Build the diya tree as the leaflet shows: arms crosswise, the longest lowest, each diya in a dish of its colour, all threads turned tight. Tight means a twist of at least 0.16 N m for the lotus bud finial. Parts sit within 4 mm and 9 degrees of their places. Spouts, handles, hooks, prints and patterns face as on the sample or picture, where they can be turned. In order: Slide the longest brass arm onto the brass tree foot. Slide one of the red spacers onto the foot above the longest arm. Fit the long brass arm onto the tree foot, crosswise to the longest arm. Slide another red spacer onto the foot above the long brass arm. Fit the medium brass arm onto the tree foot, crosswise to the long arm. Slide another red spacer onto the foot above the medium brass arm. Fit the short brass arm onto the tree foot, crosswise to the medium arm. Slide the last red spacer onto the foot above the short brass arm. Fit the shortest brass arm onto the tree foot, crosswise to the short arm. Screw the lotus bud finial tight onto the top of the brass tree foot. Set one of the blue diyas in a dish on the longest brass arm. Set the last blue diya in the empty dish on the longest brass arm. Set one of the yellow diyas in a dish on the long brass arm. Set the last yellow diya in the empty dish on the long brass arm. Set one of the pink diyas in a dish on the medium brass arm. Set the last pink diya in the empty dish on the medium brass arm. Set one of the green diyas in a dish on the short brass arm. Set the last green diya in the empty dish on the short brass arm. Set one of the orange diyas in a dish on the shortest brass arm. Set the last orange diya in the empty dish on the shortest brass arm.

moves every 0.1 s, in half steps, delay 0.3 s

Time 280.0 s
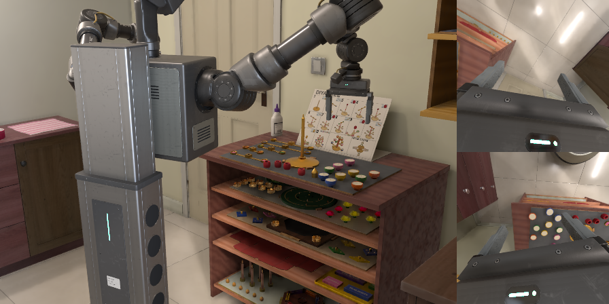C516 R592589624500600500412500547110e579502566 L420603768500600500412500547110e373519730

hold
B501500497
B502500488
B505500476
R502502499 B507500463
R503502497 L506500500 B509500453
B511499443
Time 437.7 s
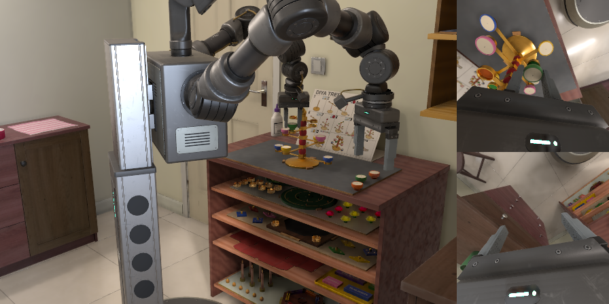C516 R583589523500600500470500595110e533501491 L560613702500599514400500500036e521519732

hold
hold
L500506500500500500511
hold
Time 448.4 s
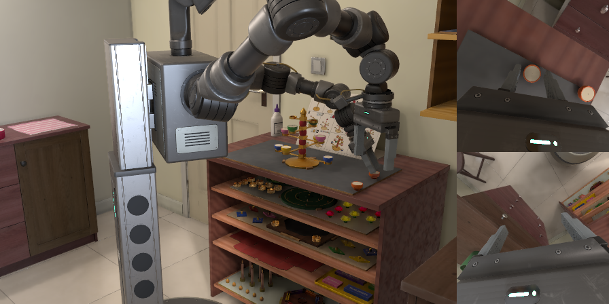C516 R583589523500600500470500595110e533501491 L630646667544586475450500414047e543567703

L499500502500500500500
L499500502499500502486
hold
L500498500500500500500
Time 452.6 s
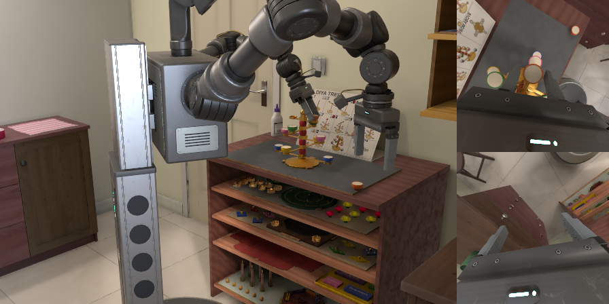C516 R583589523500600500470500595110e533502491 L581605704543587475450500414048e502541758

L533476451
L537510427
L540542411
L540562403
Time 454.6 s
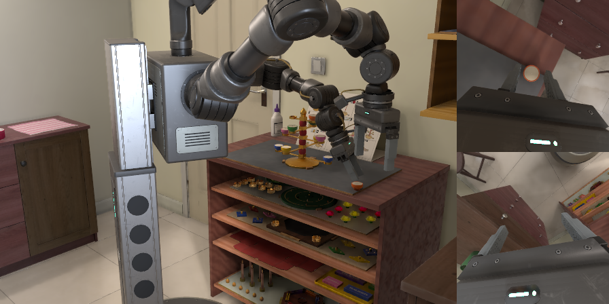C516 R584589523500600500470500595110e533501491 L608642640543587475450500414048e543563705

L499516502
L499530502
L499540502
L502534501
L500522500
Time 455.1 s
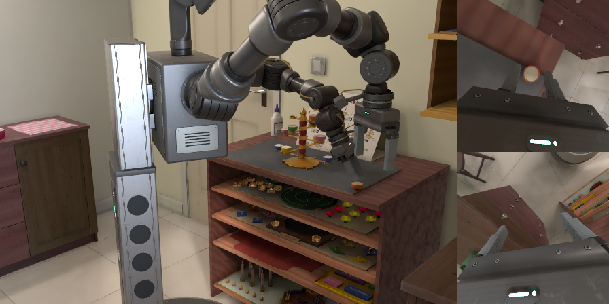C516 R583589523500600500470500595110e533501491 L608643640543587475450500414048e543565705

hold
L500500500
L500500500500500500486
hold
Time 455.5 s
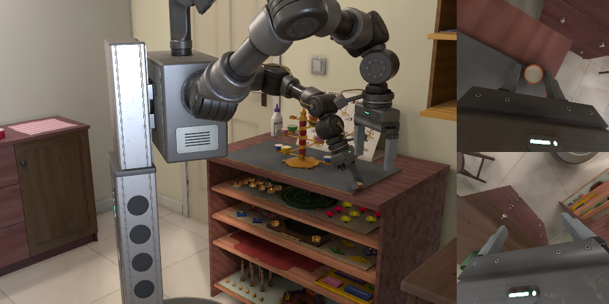C516 R584589523500600500470500595110e533501491 L608649640543587475450500414048e543568704

hold
hold
L498494501
L493474509
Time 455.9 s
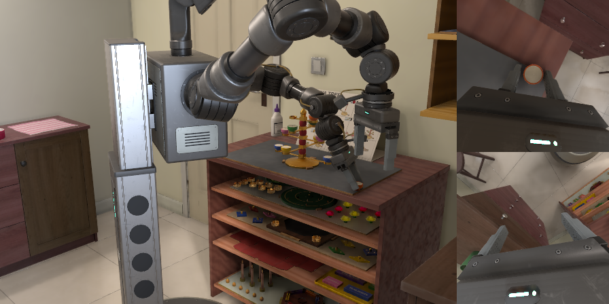C516 R584589523500600500470500595110e533501491 L608649640543587475450500414037e543568704

L486448519500500500496
L470428541
L452422559
L441424575e467440588
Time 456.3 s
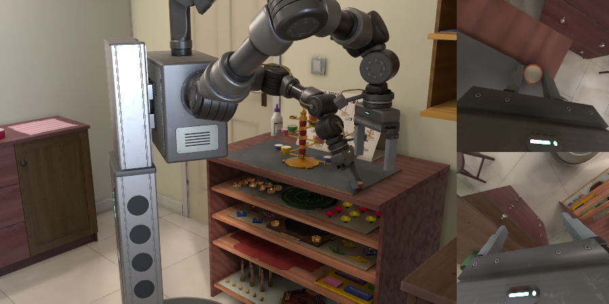C516 R584589523500600500470500595110e533501491 L607646640543587475450500414036e543565707

L436430578e458444588
L436432580e450446590
L436436580e444452586
L435436581e439454583
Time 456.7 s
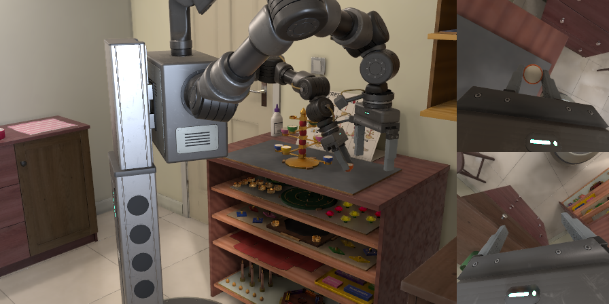C516 R583589523500600500470500595110e533501491 L598632652544586475450500414036e536554723

L435438581500500500500e431456582
L435436581
L435436581
L435436583
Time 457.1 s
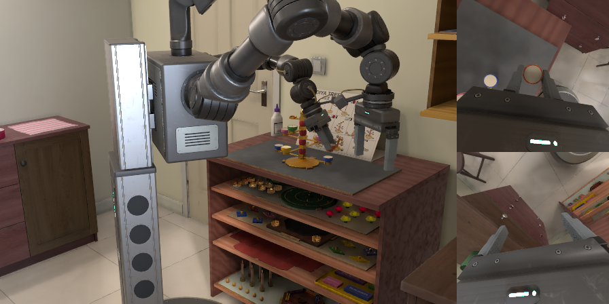C516 R584589523500600500470500595110e533501491 L586619667544586475450500414036e525545739

L435440583
L438440586
L443446590
L451454600e395484553
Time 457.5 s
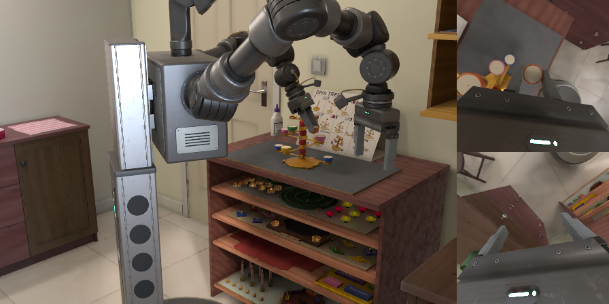C516 R584589523500600500470500595110e533502491 L574607683544586475450500414036e508538754

L462466606
L480490607
L501512598
L512528576
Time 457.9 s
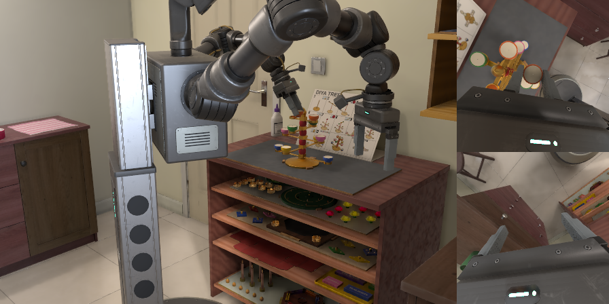C516 R583589523500600500470500595110e533501491 L563597701544586475450500414036e488535764

L513528549502500501500
L507516525
hold
hold
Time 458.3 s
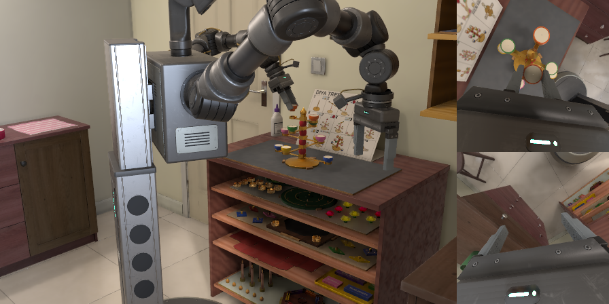C516 R583589524500600500470500595110e533502491 L563599719543586474450499414036e480540768

hold
hold
hold
L501510498
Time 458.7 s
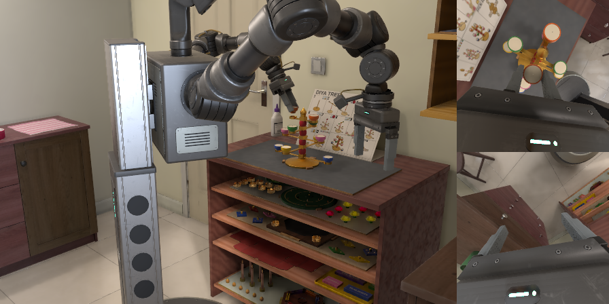C516 R583589523500600500470500595110e533501491 L564600721543587475450500414036e480541769

L501518496
L501526496
L501522498
hold
L499504502
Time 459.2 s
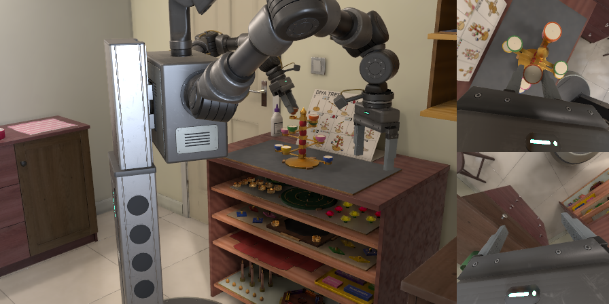C516 R583589523500600500470500595110e533501491 L564603720543587475450500414036e481542769

hold
L500502500
hold
L500502500500500500511
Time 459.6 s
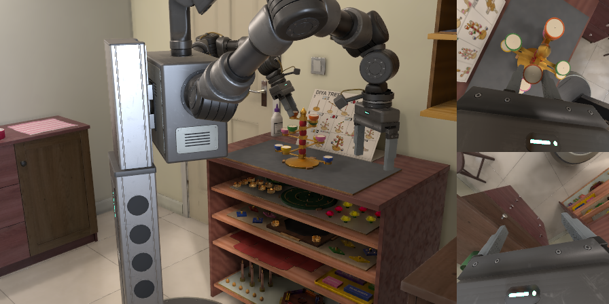C516 R583589523500600500470500595110e533501491 L564605720544586475450500414036e481543769

hold
hold
hold
L495490503
L486472506
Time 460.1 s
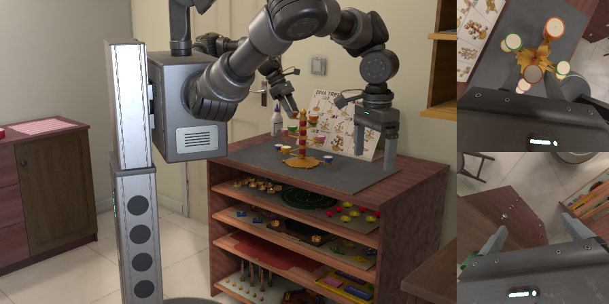C516 R583589523500600500470500595110e533501491 L564605720543587475450500414047e481543769

L474458511
L464458511
L446466506499500502528e454486510
L425472500e438490512
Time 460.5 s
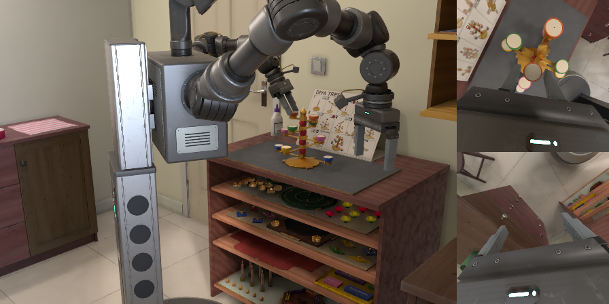C516 R584589523500600500470500595110e533501491 L561601721544586475450500414047e478542769

L410478495e426494512
L409484493500500500500
L423490493
L443496496
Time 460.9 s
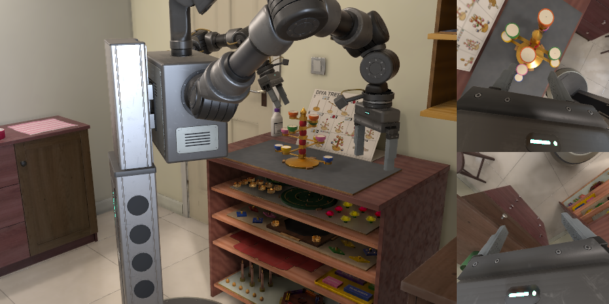C516 R584589523500600500470500595110e533502491 L548595722543587475450500414075e467540772

L468500497
hold
hold
hold
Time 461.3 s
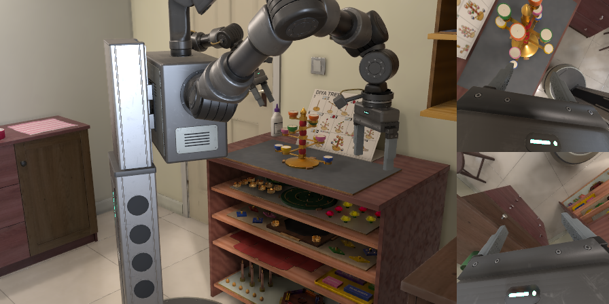C516 R583589523500600500470500595110e533501491 L536594721544586475450500414075e457541773

hold
hold
hold
hold
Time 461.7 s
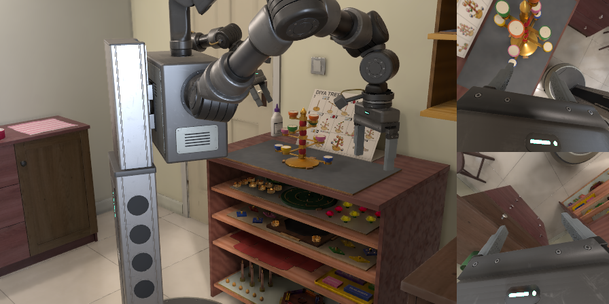C516 R583589523500600500470500595110e533501491 L536594721543587475450500414075e457541773

hold
hold
hold
hold
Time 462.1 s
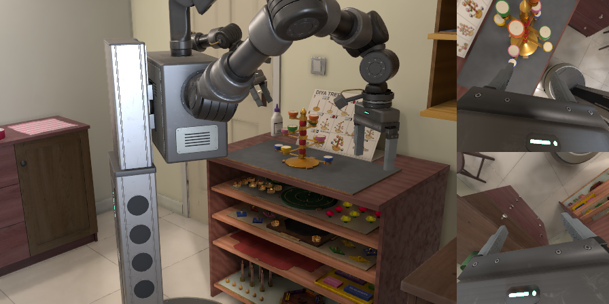C516 R583589523500600500470500595110e533501491 L536594721543587475450500414075e457541773

done
